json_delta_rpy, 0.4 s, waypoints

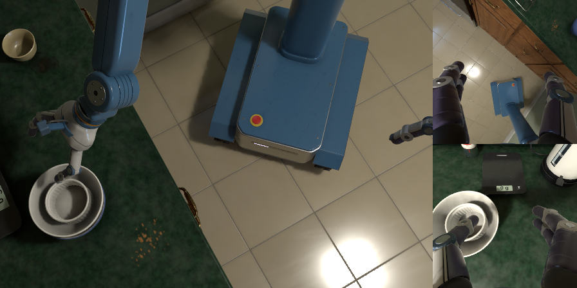R 688 -455 140, 44 -55 -71, -72 -69 8, 90, tips 0 -53 146, 12 53 147, -12 56 147. L 570 212 341, 34 -24 -91, -18 -97 19, 126, tips 0 75 145, 12 -74 147, -12 -74 147. Camera 850 -65 1068, -28 -8 -96, -27 96 0

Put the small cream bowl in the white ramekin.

{"right": {"position": {"x": -117.2, "y": -90.2, "z": 2.6}, "rotation": {"roll": -1.8, "pitch": -0.3, "yaw": -20.8}, "grip": 0.73, "thumb": {"thumb_x": 0.0, "thumb_y": -2.8, "thumb_z": 0.1}, "index": {"index_x": 0.0, "index_y": 1.6, "index_z": -0.1}, "middle": {"middle_x": 0.0, "middle_y": -2.1, "middle_z": -0.1}}}
